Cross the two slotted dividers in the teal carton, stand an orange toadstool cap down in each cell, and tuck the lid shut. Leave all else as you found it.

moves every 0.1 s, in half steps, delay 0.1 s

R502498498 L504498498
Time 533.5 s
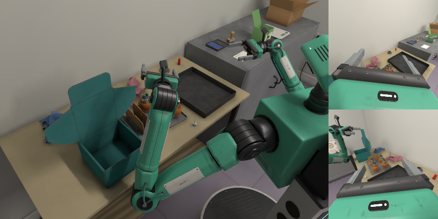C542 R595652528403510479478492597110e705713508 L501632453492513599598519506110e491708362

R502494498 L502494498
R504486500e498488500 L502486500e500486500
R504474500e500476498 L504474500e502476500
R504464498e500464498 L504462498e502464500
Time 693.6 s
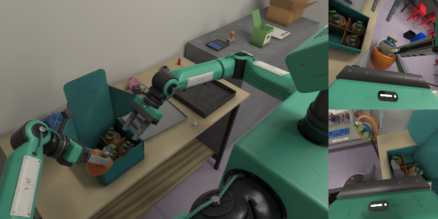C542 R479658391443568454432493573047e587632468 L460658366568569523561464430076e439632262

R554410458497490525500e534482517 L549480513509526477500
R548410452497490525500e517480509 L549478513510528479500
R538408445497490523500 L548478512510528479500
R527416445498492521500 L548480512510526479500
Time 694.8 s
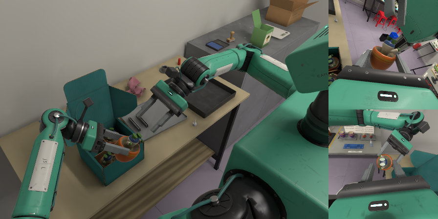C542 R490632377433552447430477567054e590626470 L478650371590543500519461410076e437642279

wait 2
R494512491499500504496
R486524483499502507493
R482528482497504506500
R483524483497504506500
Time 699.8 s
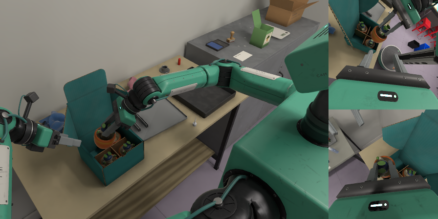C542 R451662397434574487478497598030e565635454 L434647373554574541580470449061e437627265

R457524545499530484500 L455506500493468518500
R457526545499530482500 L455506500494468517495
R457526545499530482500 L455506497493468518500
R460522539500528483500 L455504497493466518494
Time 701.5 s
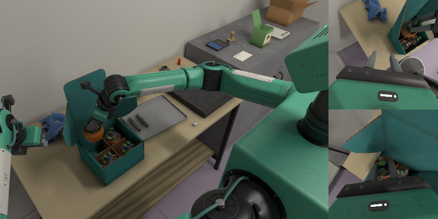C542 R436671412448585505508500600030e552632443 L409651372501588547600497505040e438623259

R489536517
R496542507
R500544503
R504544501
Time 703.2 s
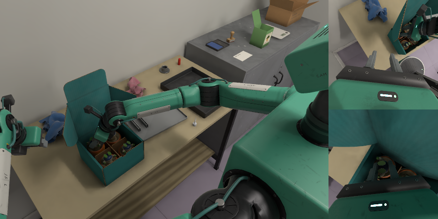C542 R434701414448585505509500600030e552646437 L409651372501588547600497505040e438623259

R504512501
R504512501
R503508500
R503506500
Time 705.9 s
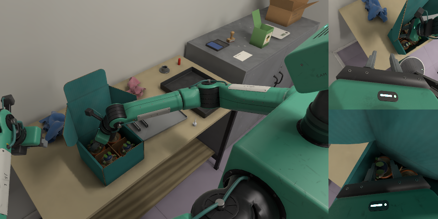C542 R434705415448585505509500600040e552648437 L409651372501588547600497505040e438623259

hold
hold
hold
hold
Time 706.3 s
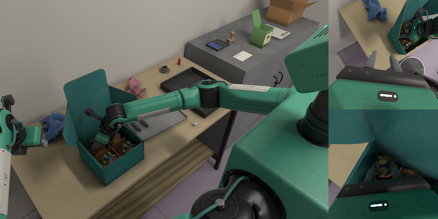C542 R434705415448585505509500600040e552648437 L409651372501588547600497505040e438623259

hold
hold
hold
hold
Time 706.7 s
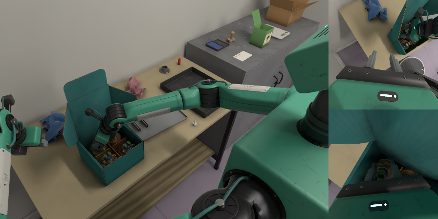C542 R434705415448585505509500600040e552648437 L409651372501588547600497505040e438623259

R504496499500500500497
hold
R503498500500500500497
hold
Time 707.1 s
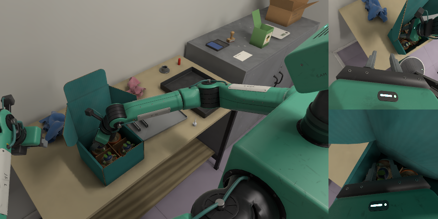C542 R434705414448585505509500600034e552648437 L409651372501588547600497505040e438623259

R503498500500500500497
hold
R503496500500500500497
hold
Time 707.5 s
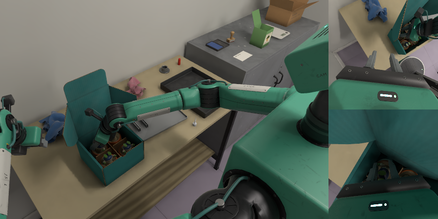C542 R434705415448586505509500600028e552648437 L409651372501588547600497505040e438623259

R503498500500500500497
hold
R503498497500500500497
hold
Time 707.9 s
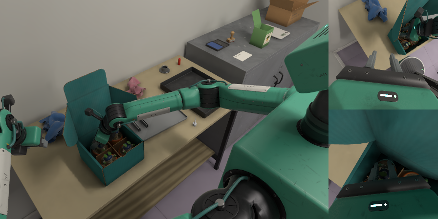C542 R434705415449586505509500600024e552648436 L409651372501588547600497505040e438623259

hold
R503498500500500503497
hold
R504498501500500500500
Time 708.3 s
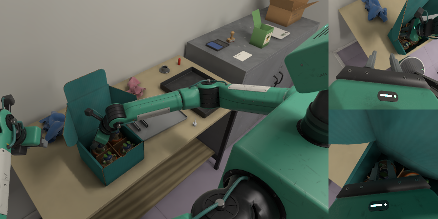C542 R434705414448585505509500600022e553648437 L409651372501588547600497505040e438623259

hold
hold
hold
R503496500
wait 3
R504496499500500500518
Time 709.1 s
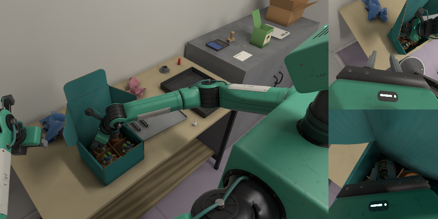C542 R434705415448585505509500600022e552648437 L409651372501588547600496505040e438623259

hold
hold
R503498500
hold
hold
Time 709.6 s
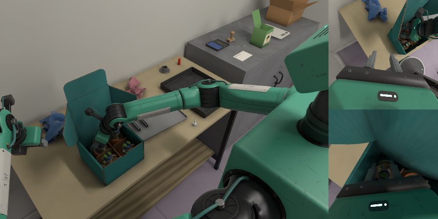C542 R434705415448585505509500600040e552648437 L409651372501588547600497505040e438623259

R510500499500506500500
R516502499497512500500
R517502497497512500500
R518502499499512499500
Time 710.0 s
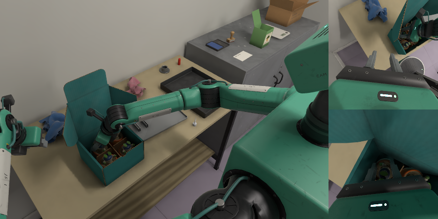C542 R436705414449586507515501599040e554649437 L409651372501588547600497505040e438623259

R518502499499512499500
R517502497497512500500
R517502497497512500500
R517502497499512499500
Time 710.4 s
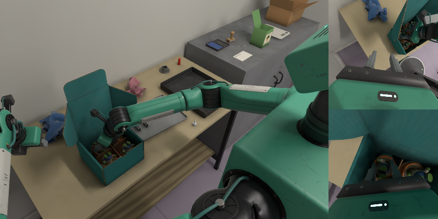C542 R439706414450586510524502597040e555650438 L409651372501588547600497505040e438623259

R511500497499508499500
hold
hold
R503498500500500500497
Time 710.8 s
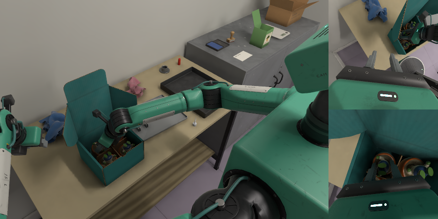C542 R440707413451587512528503596040e555650438 L409651372501588547600497505040e438623259

hold
R503498500500500500497
hold
R503496500500500500497
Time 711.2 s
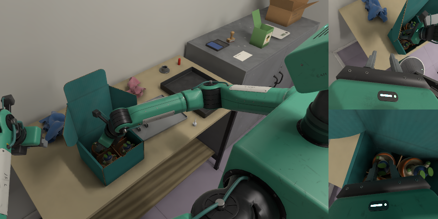C542 R440707414451587512528503596032e555650438 L409651372501588547600497505040e438623259

hold
hold
R504498499
hold
hold
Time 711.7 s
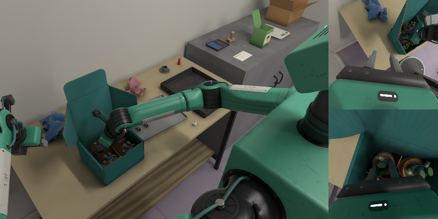C542 R440707413451587512528503596032e555650438 L409651372501588547600497505040e438623259

hold
R499498501
R494496503
R492496503501500501500
R492496503
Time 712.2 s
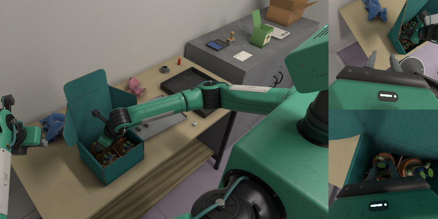C542 R439707414451587512528503596032e554650437 L409651372501588547600497505040e438623259

R492496503
R493496501
R493496501501500501500
R493496504
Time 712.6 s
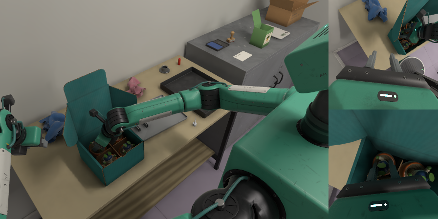C542 R437707414451586512528502596032e553649436 L409651372501588547600497505040e438623259

R492496503
R493496501
R499496501503500500500
R501496501
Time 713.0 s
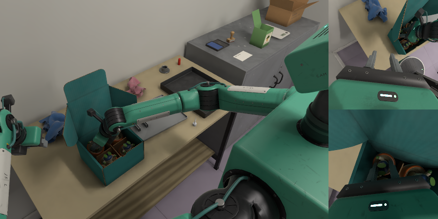C542 R435706415451586513528502596032e551649434 L409651372501588547600497505040e438623259

hold
hold
hold
R510498499499500501500
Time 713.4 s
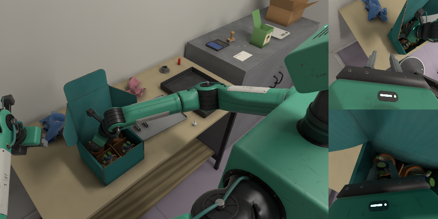C542 R435706415451586514528501596032e551649434 L409651372501588547600497505040e438623259

R516498496
R518496496497500500500
R517496494
R516496493
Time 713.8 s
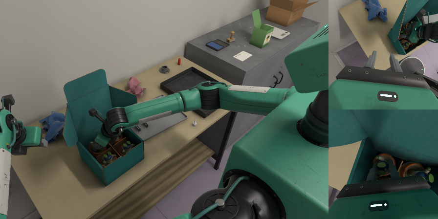C542 R437706414451586512528502596032e553649437 L409651372501588547600497505040e438623259

R517498494499500501500
R513502496
R507504499
hold
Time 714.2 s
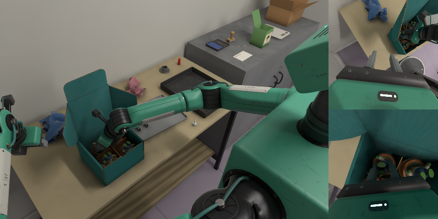C542 R439707414450586512528503596032e555650438 L409651372501588547600497505040e438623259

R503502500
R500500500
R499500501
R494500503499500499500
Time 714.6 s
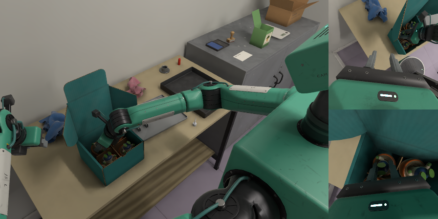C542 R439707414450586512528503596032e555650438 L409651372501588547600497505040e438623259

R494498503
R493498501
R492498503501500499500
R493498504500500497500
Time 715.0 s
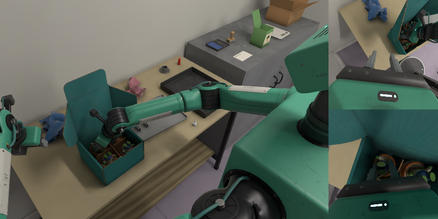C542 R437707414451587511528503596032e553650436 L409651372501588547600497505040e438623259

R493498504
R494496503
R496496501500500500500
R497496503
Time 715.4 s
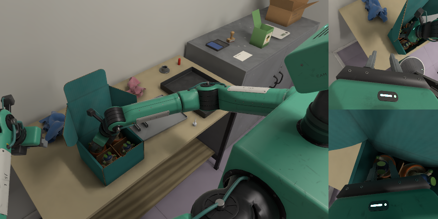C542 R435707415452587511528503596032e551649434 L409651372501588547600497505040e438623259

R499496501
hold
hold
hold
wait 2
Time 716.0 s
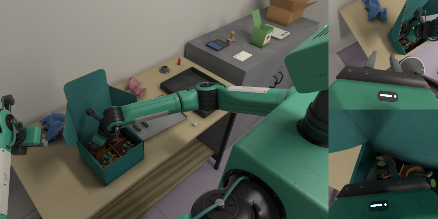C542 R434707415452587511528503596032e551649434 L409651372501588547600497505040e438623259

hold
R501496501
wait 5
R504498499500500500508
hold
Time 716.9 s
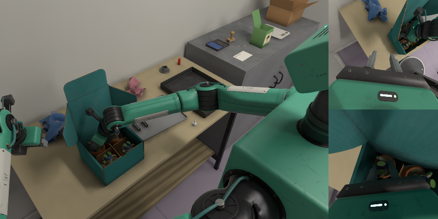C542 R434707415452587511528503596040e550649434 L409651372501588547600497505040e438623259

hold
R503498500
hold
hold
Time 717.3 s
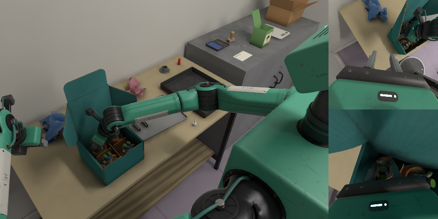C542 R434707415453587511528503596040e550649434 L409651372501588547600497505040e438623259

hold
R503494500
R503492500
R504490499
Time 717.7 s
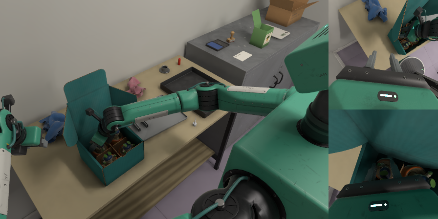C542 R434706415453587511528503596040e550648434 L409651372501588547600497505040e438623259

R504490499
hold
hold
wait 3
R511498497
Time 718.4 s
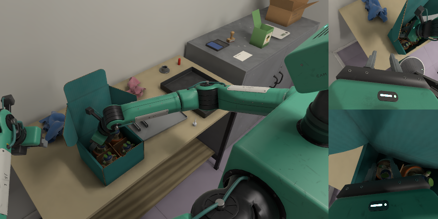C542 R434705415453587511528503596040e551648434 L409651372501588547600497505040e438623259

R520498497501498501500
R523500497
R521500499500498503500
R521498496500498503500
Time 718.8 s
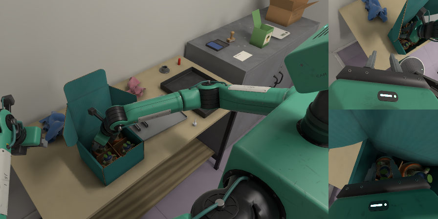C542 R438705414452587511527503596040e554649437 L409651372501588547600497505040e438623259

R520498497500498503500
R514498497
hold
R503500500
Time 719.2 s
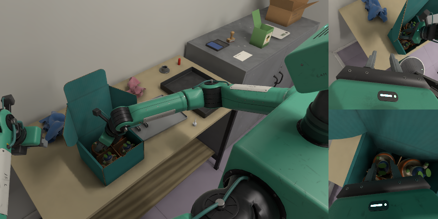C542 R441705414450586510526503597040e556650440 L409651372501588547600497505040e438623259

R501500499500500500497
hold
hold
R504496501500500500497
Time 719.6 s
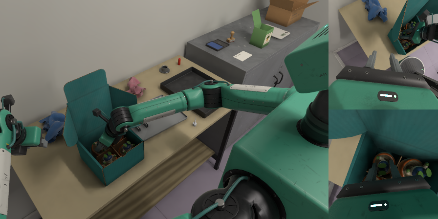C542 R440706414450586510526503597037e556650439 L409651372501588547600496505040e438623259

hold
R503498500500500500497
hold
hold
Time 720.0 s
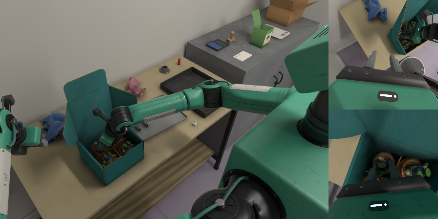C542 R441706414450586510526503597032e556650439 L409651372501588547600497505040e438623259

hold
hold
R503500500
R503502500
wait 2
R500500500
R499500501
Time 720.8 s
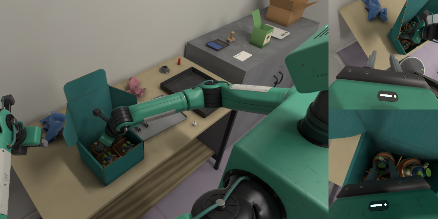C542 R441706414450586510526503597032e556650439 L409651372501588547600497505040e438623259

R496500501
R494498503
R492498503
R492496503
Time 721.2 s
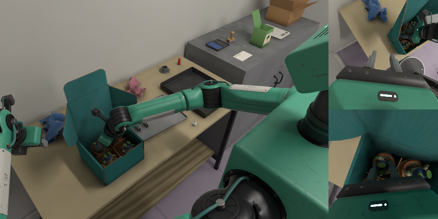C542 R439706414450586510526503597032e555650438 L409651372501588547600497505040e438623259

R493496501503502500500
R493496501
R493496501
R496496501
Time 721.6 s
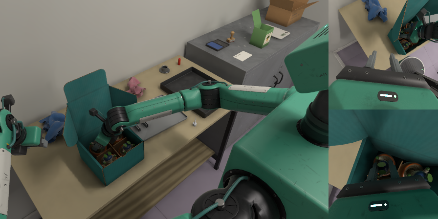C542 R437706415451586512526502596032e553649436 L409651372501588547600496505040e438623259

R499496501
R500496500
hold
hold
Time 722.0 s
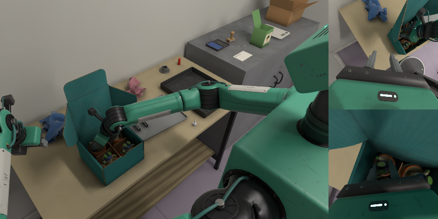C542 R436705415451586512526502596032e552649436 L409651372501588547600497505040e438623259

R503494500
R503492500
R503492500
hold
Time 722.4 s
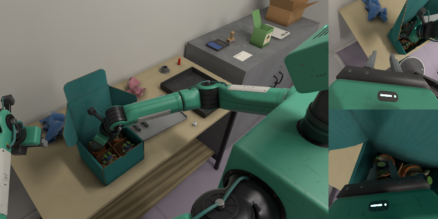C542 R436705415451586512526502596032e552648436 L409651372501588547600497505040e438623259

R510496499
R514498497
R516498496
R516498496
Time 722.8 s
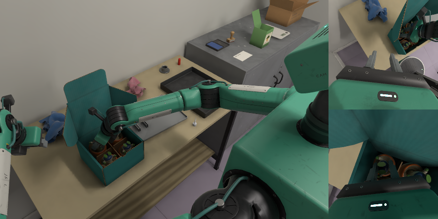C542 R437705415451586512526502596032e553649437 L409651372501588547600497505040e438623259

R511498497
hold
hold
hold
hold
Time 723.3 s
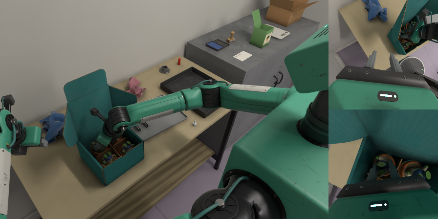C542 R439705414451586512526502596032e554649438 L409651372501588547600496505040e438623259

R504496501499500499500
R504498501497500494500
R503498500496500493500
R504498499496500493500
hold
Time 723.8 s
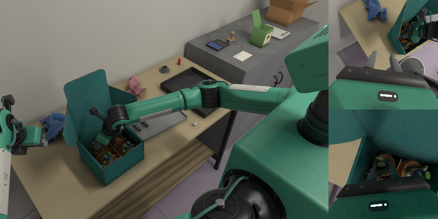C542 R439705414454588510527503596032e553648437 L409651372501588547600497505040e438623259

R503500500497500497500
R503502500
R503502500
hold
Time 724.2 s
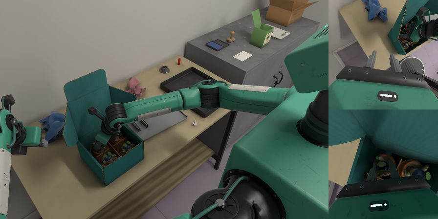C542 R439706414456590508527504596032e553648436 L409651372501588547600497505040e438623259

hold
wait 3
R503498500500500500508
hold
hold
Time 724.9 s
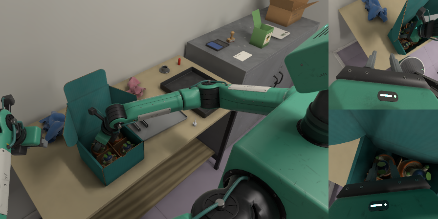C542 R439706414456590508527504596040e552648436 L409651372501588547600497505040e438623259

hold
hold
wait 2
R501496499
hold
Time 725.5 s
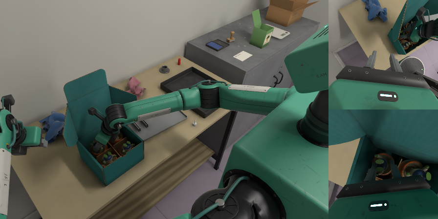C542 R439706414456590508527504596040e552648436 L409651372501588547600497505040e438623259

R500494497
R500492497
R503488497
R504486499
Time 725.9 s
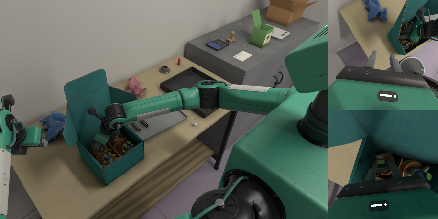C542 R438704414456590508527504596040e552648436 L409651372501588547600497505040e438623259

R506484500
R506482500
R507476499
R508468497
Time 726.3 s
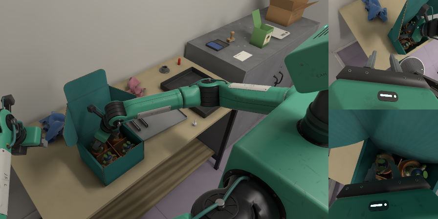C542 R439701414456590508527504596040e552646437 L409651372501588547600497505040e438623259

R510462499
R510464499
R506478500
hold
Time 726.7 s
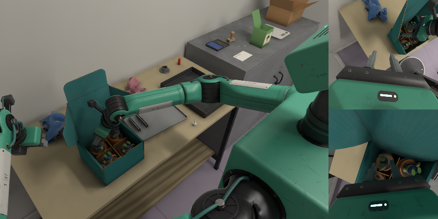C542 R440694414456590509527504596040e553643440 L409651372501588547600497505040e438623259

R503496500
hold
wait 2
R507464499
R517432500 L510498504
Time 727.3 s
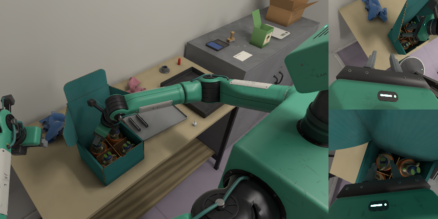C542 R440694414456590508527504596040e553642440 L409651372501588547600497505040e438623259

R541424510500498500500 L541500524500504503500
R566436522500496500500 L576502546499510504500
R580438530500494500500 L590502557497512506500
R588442531500494500500 L590504560499512507500e487510547
